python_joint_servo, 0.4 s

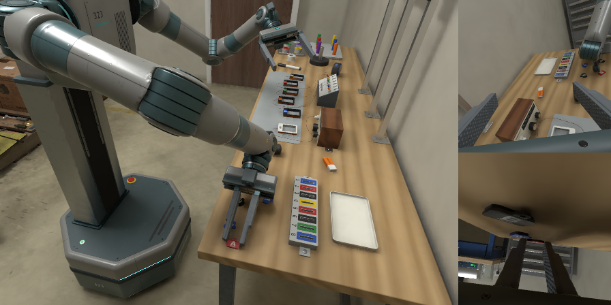R joints 85 21 -127 86 68 -114 -16, 596 -375 746, -6 -91 -41, 100 -6 0, 29. L joints 34 43 -13 112 88 -63 143, 656 206 974, 50 -79 -35, -87 -45 -21, 128. Torso joints 604. Camera 669 -778 1284, -18 79 -59, 97 24 3
right.servo_j([1.489, 0.371, -2.212, 1.503, 1.191, -1.996, -0.283])
right.gripper.move(0.029)
left.servo_j([0.590, 0.757, -0.224, 1.955, 1.530, -1.106, 2.500])
left.gripper.move(0.128)
torso.move(0.604)

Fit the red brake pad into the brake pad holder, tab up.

right.servo_j([1.553, 0.449, -2.147, 1.598, 1.216, -1.942, -0.311])
right.gripper.move(0.000)
left.servo_j([0.589, 0.758, -0.223, 1.957, 1.530, -1.106, 2.501])
